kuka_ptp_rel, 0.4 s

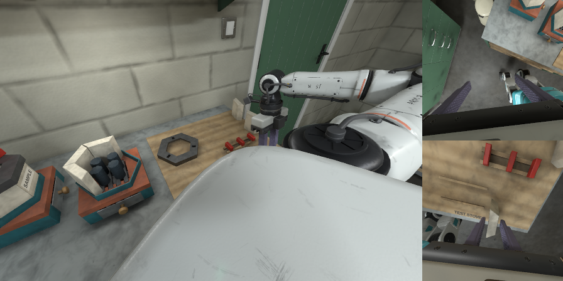R joints 80 127 -91 119 -86 91 17, 119 -541 918, -19 9 -98, -43 -90 0, 43. L joints -7 136 37 96 -40 104 -149, 348 310 1255, 0 0 -100, 0 -100 0, 128. Torso joints 374. Base. Head -62 41. Camera 110 -74 1351, 35 -66 -66, -88 -47 0

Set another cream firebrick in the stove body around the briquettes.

R: PTP_REL {A1 -1.23, A2 -0.03, A3 0.76, A4 0.06, A5 0.57, A6 -0.52, A7 0.03}
R: GRIP(14.6)
L: PTP_REL {A1 -0.04, A2 0.32, A3 0.16, A4 -0.69, A5 0.20, A6 0.44, A7 -0.23}
SET_torso({t1 -3.4})
